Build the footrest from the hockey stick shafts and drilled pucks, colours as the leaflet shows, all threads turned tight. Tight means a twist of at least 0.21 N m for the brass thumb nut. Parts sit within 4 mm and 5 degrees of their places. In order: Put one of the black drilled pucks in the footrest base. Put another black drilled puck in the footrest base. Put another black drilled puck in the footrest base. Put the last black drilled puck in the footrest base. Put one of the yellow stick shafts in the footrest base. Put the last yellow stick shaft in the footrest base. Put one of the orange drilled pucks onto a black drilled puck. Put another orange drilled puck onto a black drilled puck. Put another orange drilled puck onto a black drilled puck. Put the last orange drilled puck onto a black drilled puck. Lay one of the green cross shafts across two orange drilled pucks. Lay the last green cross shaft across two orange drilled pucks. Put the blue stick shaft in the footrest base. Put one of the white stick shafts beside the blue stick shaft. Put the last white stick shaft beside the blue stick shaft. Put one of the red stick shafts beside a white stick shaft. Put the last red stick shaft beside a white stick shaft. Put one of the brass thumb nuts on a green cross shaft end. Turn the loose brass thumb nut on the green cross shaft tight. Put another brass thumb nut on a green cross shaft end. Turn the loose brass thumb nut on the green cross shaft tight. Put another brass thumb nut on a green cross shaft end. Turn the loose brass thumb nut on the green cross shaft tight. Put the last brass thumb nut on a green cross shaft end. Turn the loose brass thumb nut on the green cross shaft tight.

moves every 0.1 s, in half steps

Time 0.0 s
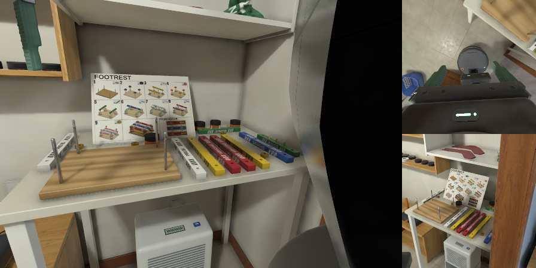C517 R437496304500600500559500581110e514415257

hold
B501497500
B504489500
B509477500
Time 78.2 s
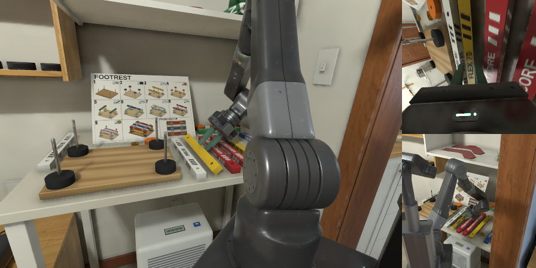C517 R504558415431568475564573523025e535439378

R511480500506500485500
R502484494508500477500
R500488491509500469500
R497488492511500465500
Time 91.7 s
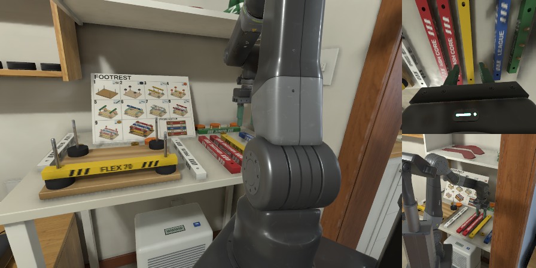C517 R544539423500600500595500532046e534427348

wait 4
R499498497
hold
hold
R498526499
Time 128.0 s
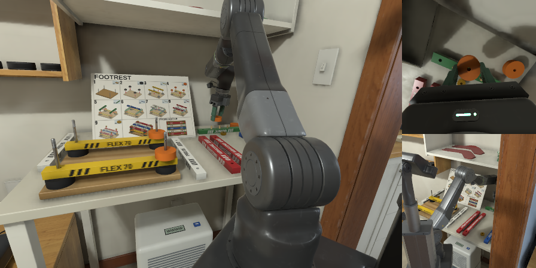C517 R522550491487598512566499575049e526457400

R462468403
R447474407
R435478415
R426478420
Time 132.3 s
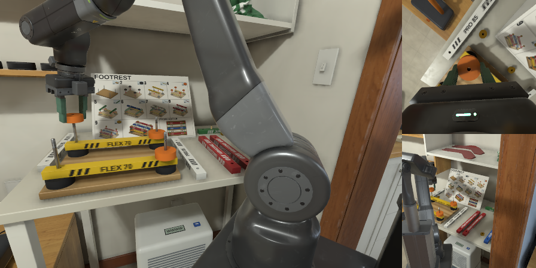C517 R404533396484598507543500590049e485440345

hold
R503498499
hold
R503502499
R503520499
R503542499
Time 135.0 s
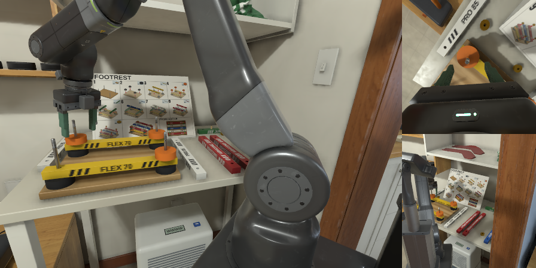C517 R411542393484598507543500590074e488438344

R602484466
R604482477
R605478489
R605476504
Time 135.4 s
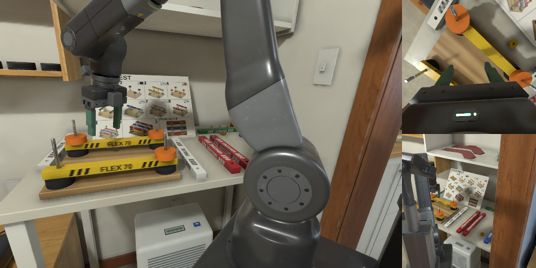C517 R434538388484598508543500590074e506430337

R602474521
R596474535
R590474550
R585478561
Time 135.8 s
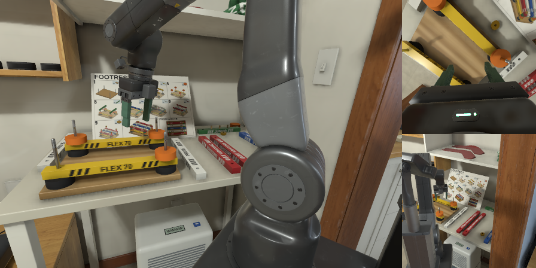C517 R455532396483598507543501590074e520426335

R581486570
R578496576500494496500
R576506577498484490500
R572512579495478487500
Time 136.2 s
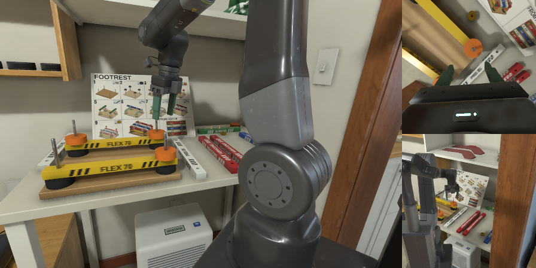C517 R472531411486599505538501592074e521427339

R572514581496476485500
R571514583497476486500
R571514583497476486500
R571514583497476486500
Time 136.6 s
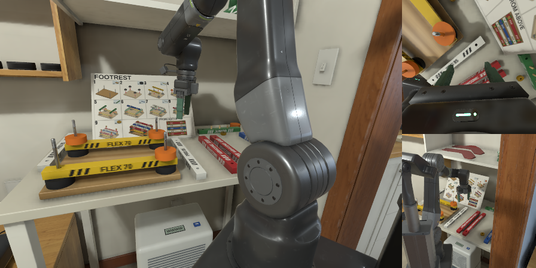C517 R487534430495600500521501598074e518430353

R569514582499476487500
R568512584500476485500
R570512585500476485500
R570512585501476487500
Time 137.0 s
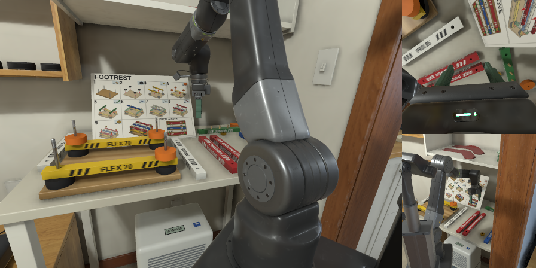C517 R502537448506600499502501600074e516436368

R571512583501476487500
R569512582502478486500
R568512584504478486500
R568512584504476486500
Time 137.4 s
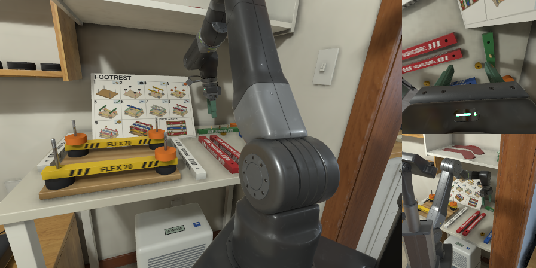C517 R517540467515599502485501599074e518444383

R568512584504476486500
R568512584506476487500
R568510584506476487500
R568510584506476485500
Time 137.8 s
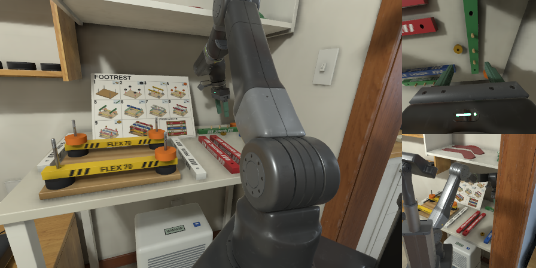C517 R532543486523597507467501594074e521453396

R567512586508476486500
R567510586507476488500
R565510585507476488500
R557508575508480491500
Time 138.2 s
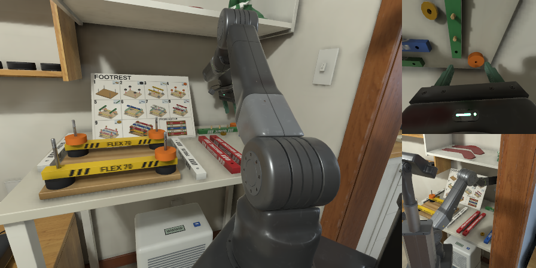C517 R547546506530594516450501587074e525465407

R542506553508486492500
R526502531504490495500
R510500513
R503498503
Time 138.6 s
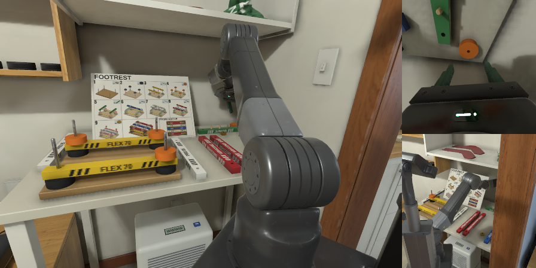C517 R553547514532592521444500583074e528471412

hold
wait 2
R499498497
R497496497
R498496495
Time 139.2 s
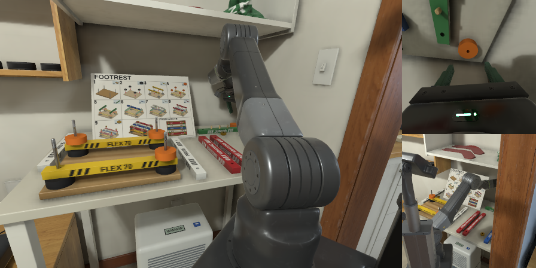C517 R553547514532592522444500583074e527471412

hold
hold
hold
R499526497
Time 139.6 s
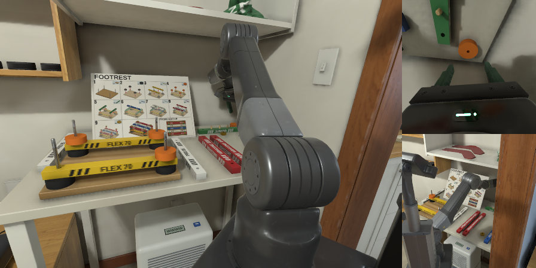C517 R553547514532592522444500583074e527471412

R498554495
R498568495
R500562496
R501546498
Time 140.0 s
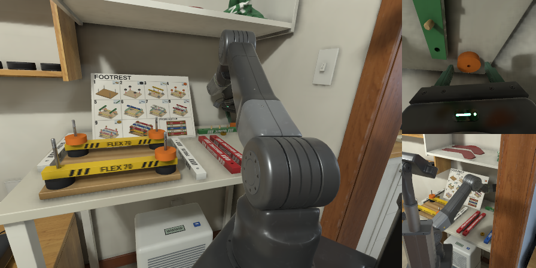C517 R552562514532592521444500583074e527475414

R501528498
R501512498
hold
hold
hold
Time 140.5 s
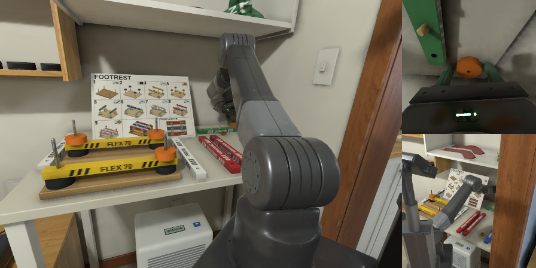C517 R552564514532592522444500583074e527476416

R500496496501500498460
R500498496501500498460
R499498497500500500460
R501498498
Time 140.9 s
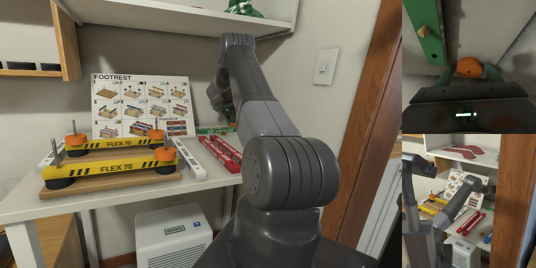C517 R552564514533592522444500583070e527476415

hold
R501498498502500501460
R501498498502500501490
R501498498500500500490
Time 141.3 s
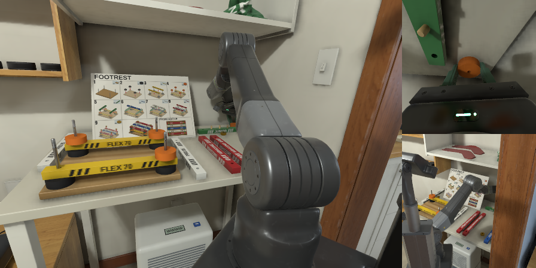C517 R552564514532592522444500583049e527476415

R501486498500500500490
R499466497500500500490
R486450481500502500500
R462448451500506500500
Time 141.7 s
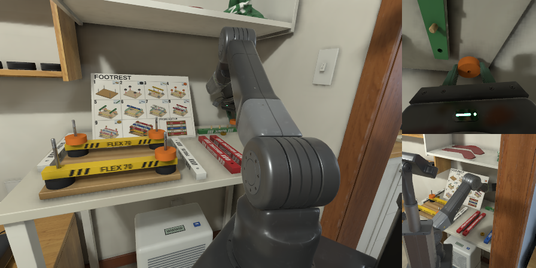C517 R550557511532592521445500584049e526473413

R443452430500510500500
R434458421500512500500
R431466418500512500500
R430470415500512500500
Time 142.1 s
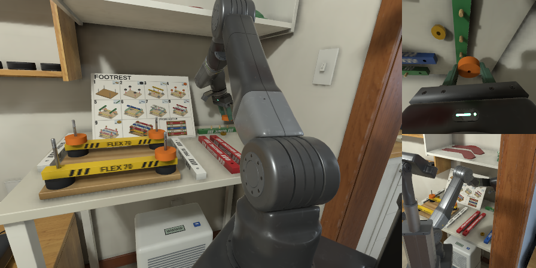C517 R536549494534592519452499588049e520458400

R430472415498512499500
R430474415497512501500
R430476415499512502500
R430474415500512500500
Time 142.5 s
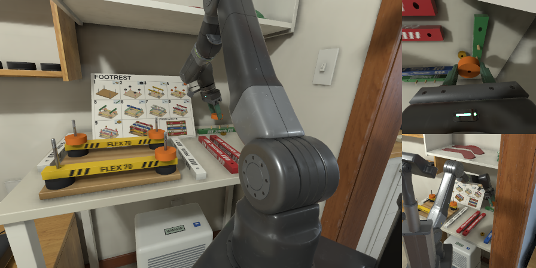C517 R521544475536592516460499592049e514448387

R430474415500512500500
R430474415497514501500
R430474415497514501500
R430476415500512500500
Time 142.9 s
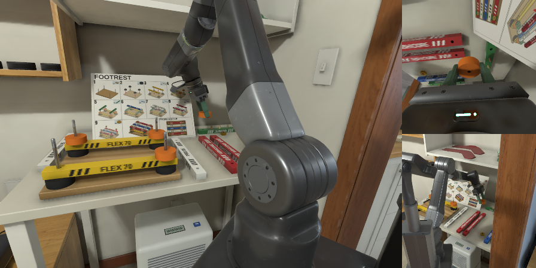C517 R506538457537592512469500595049e509441375

R428474414500512500500
R428474414500512500500
R430474415499512502500
R430476415497512501500
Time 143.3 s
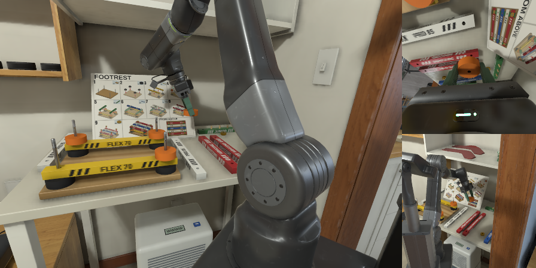C517 R490533439538592510478499597049e506436363

R430474415497512501500
R428474414500512500500
R428476414500512500500
R428480414497512501500
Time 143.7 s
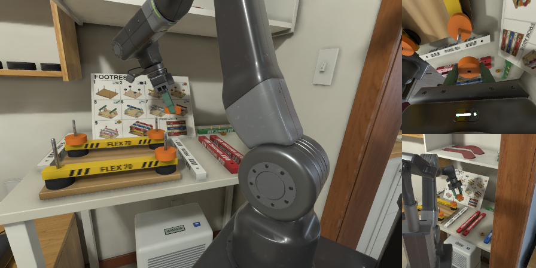C517 R475528420539592506486499599049e504434353

R427486416497512501500
R427492416500514500500
R426498413500514500500
R426500413497512501500
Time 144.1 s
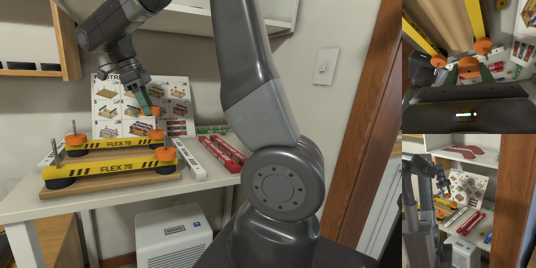C517 R459526401540592502496499600049e500433346

R428500414497512501500
R428500414499512502500
R426500413499512502500
R426502413499512502500
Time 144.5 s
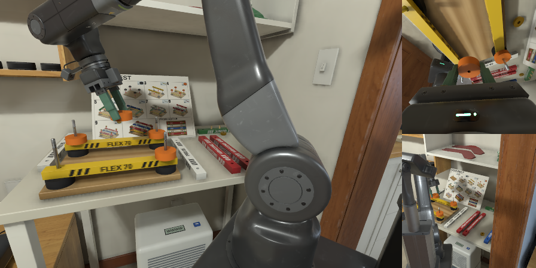C517 R443526382539592499505499600049e494435340

R426502413498512499500
R426500413498512499500
R427502416499512502500
R427502416499512502500
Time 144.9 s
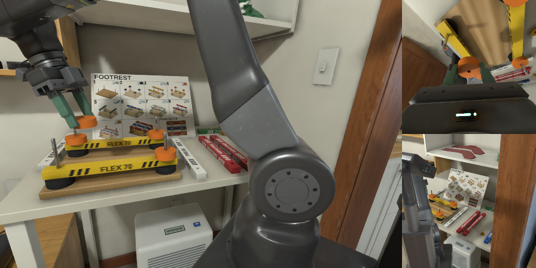C517 R428527364539592496513499599049e485438335

R437504425497512501500
R455504443497508501500
R473504466499504502500
R490500487
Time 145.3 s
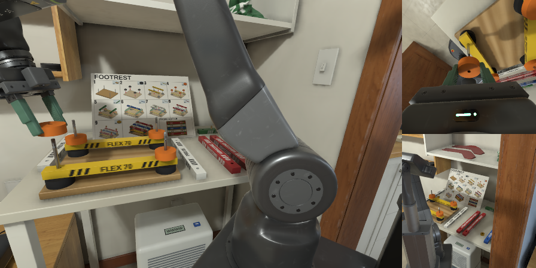C517 R419528353538592493518500598049e479441331

hold
hold
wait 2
R504500502
R503500503
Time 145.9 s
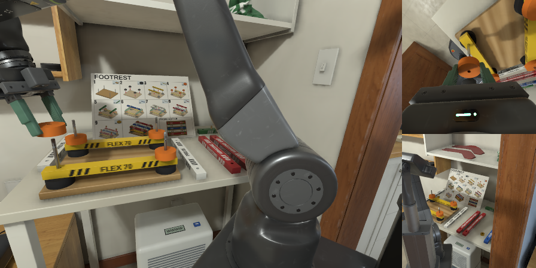C517 R419528353538592493518500598049e479441331

R503498503
hold
hold
R503502499
R503508499
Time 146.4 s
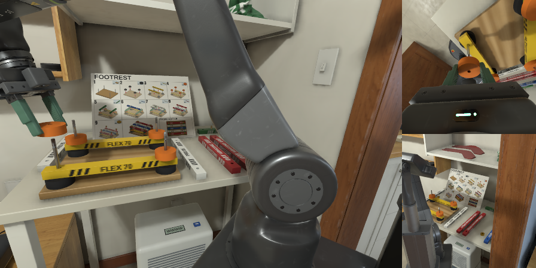C517 R419528354538592493518500598049e479441331

R502512501
R502514501
R503514499
R504514500
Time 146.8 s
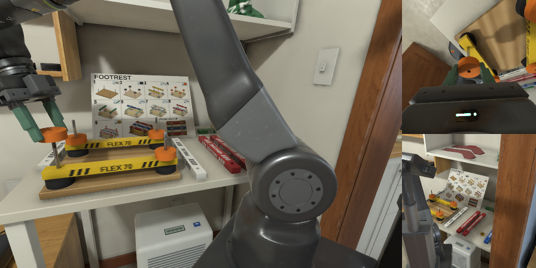C517 R419532353538592493518500598049e478442331

hold
R502502501
hold
hold
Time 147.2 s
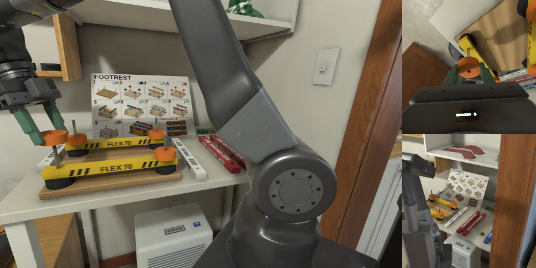C517 R419533354538592493518500598049e477442331

R503520499
R503544499
R502560501
R504566500
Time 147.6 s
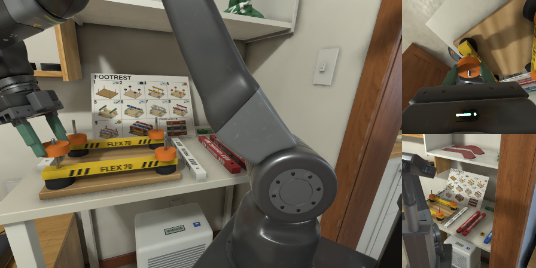C517 R419542354538592493518500598050e474444331

R504552500
R503530499
R503510499
hold
